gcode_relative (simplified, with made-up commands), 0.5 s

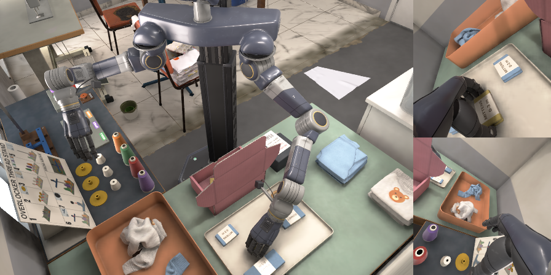R 502 -292 295, 0 0 -100, 82 57 0, 96, tips 15 -12 123, 21 106 124, 4 106 125, -13 107 122, -28 104 102. L 597 315 21, 0 0 -100, -84 54 0, 71, tips 15 -4 124, 21 -89 125, 4 -90 125, -13 -88 122, -28 -86 109. Base. Camera 1034 331 1077, -61 -23 -76, -26 96 -8

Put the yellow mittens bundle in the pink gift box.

T2 G91 G1 X-0.5 Y-0.3 Z18.5 A0.0 B0.0 C0.0 S56.1
